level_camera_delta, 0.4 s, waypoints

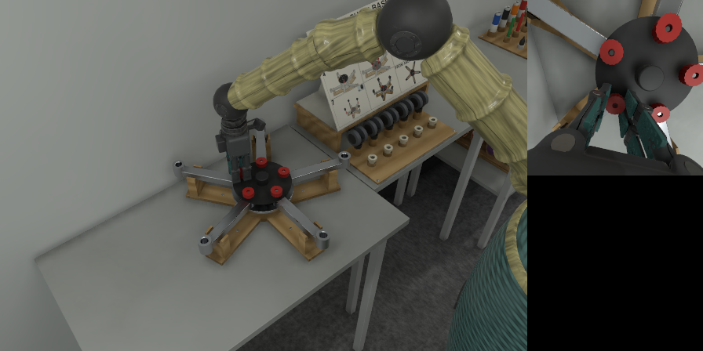R -105 920 933, 0 100 0, 30 0 -96, 25. Camera 1033, -3 71 70, 100 4 0

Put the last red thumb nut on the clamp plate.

R500504499500500500511
